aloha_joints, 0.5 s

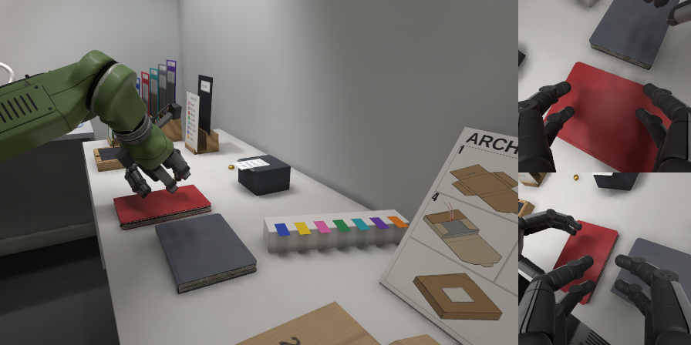R joints -9 -39 85 63 53 -93 106, 519 -19 134, 41 49 -77, 45 -84 -30, 26, tips 18 -21 146, 18 21 146, -18 21 146, -18 -21 147. L joints 5 -20 57 72 68 -108 56, 532 98 75, 32 -53 -78, -91 -40 -11, 90, tips 18 56 147, 18 -51 147, -18 -49 147, -18 51 147. Torso joints 678. Base. Camera 386 -660 379, 44 82 -35, 88 -47 2
[0.089, -0.356, 0.988, 1.254, 1.191, -1.882, 0.981, 0.72, 0.018, 0.056, 0.147, 0.018, -0.051, 0.147, -0.018, -0.049, 0.147, -0.018, 0.051, 0.147, -0.161, -0.689, 1.483, 1.106, 0.929, -1.617, 1.847, 0.21, 0.018, -0.021, 0.146, 0.018, 0.021, 0.146, -0.018, 0.021, 0.146, -0.018, -0.021, 0.147, 0.678, 0.000, 0.000, 0.000]

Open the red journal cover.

[-0.395, -0.493, 0.947, 1.457, 0.351, -1.451, 1.521, 0.44, 0.018, 0.040, 0.147, 0.018, -0.029, 0.147, -0.018, -0.028, 0.147, -0.018, 0.029, 0.147, 0.071, -0.437, 1.330, 1.035, 1.086, -1.658, 1.153, 0.20, 0.018, -0.021, 0.147, 0.018, 0.022, 0.147, -0.018, 0.022, 0.146, -0.018, -0.021, 0.147, 0.679, 0.000, 0.000, 0.000]
